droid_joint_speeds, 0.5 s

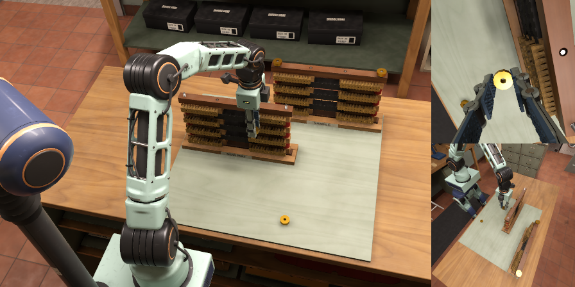R joints -8 34 -27 94 17 57 -113, 538 -108 1043, -1 0 -100, 100 -3 -1, 27. Torso joints 428. Base. Camera -403 -382 2131, 60 26 -76, 27 -96 -11

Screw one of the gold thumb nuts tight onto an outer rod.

[0.37, 0.21, 0.20, -0.81, -0.12, 0.55, -1.16, 1.00, 0.001, 0.000, 0.000, 0.000]
